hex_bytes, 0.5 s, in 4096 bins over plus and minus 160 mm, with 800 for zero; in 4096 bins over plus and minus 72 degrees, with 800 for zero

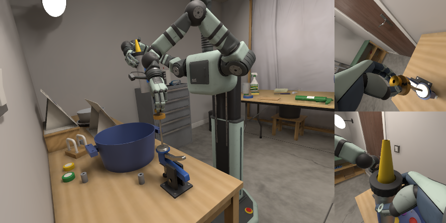R -138 -49 909, 70 64 -32, -42 1 -91, 46, tips 13 9 104, 18 68 105, 3 68 105, -11 64 102. L -45 136 600, 1 100 0, -31 0 95, 18, tips 14 -24 105, 20 -57 106, 4 -53 105, -9 -36 46. Base. Camera 433, -2 24 97, 100 10 0

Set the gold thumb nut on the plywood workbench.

8028038028008008009C180080080080080080080080080080080080080480D7C77FE7FD602F508008008007F88137F9800800800800800800800800800
